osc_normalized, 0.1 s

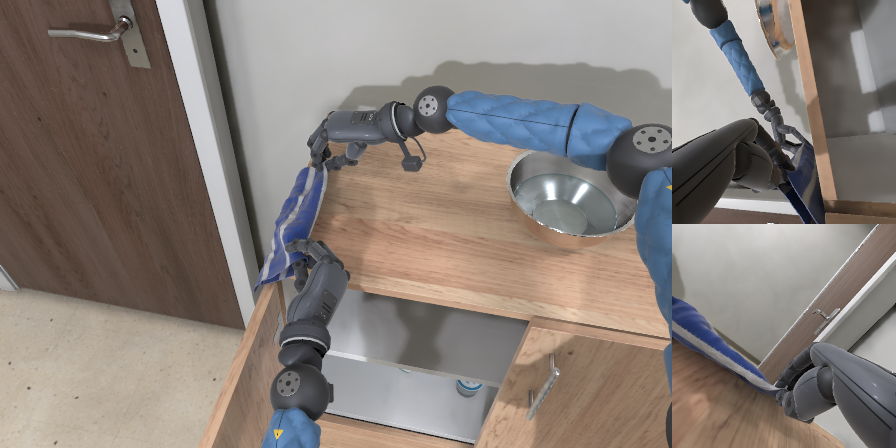R 739 -502 843, 38 11 -92, 88 27 39, 0, tips 17 45 120, 24 57 124, 6 57 123, -13 54 121. L 662 -307 845, 84 -47 -26, 33 84 -43, 0, tips 10 -45 122, 24 -47 124, 6 -56 129, -13 -47 121. Camera 339 95 1513, 36 -55 -75, -85 -52 -2

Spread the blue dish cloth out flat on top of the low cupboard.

[-0.047, -0.023, -0.013, 0.000, 0.000, 0.000, 1.00, 0.000, 0.000, 0.000, 0.000, 0.000, 0.000, 0.000, 0.000, 0.000, 0.000, 0.000, 0.000, -0.050, -0.024, -0.021, 0.038, -0.056, -0.034, 1.00, 0.000, 0.000, 0.000, 0.000, 0.000, 0.000, 0.000, 0.000, 0.000, 0.000, 0.000, 0.000]
